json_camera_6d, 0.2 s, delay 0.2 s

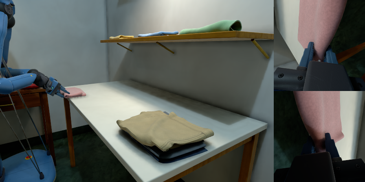R -492 28 1233, 66 50 56, 52 -84 13, 28. L -576 -6 1362, 66 49 56, -52 84 -13, 28. Base. Camera 350, 0 -97 -25
{"right": {"position": [-0.492, 0.028, 1.233], "rotation": [-0.539, -0.203, 0.817, 0.519, -0.844, 0.133], "gripper": 0.028}, "left": {"position": [-0.576, -0.006, 1.362], "rotation": [0.537, 0.206, -0.818, -0.520, 0.844, -0.129], "gripper": 0.028}, "base": [0.000, 0.000, 0.000]}

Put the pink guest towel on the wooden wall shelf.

{"right": {"position": [-0.492, 0.028, 1.233], "rotation": [-0.539, -0.203, 0.817, 0.519, -0.844, 0.133], "gripper": 0.019}, "left": {"position": [-0.577, -0.006, 1.362], "rotation": [0.538, 0.207, -0.817, -0.520, 0.845, -0.128], "gripper": 0.019}, "base": [0.000, 0.000, 0.000]}
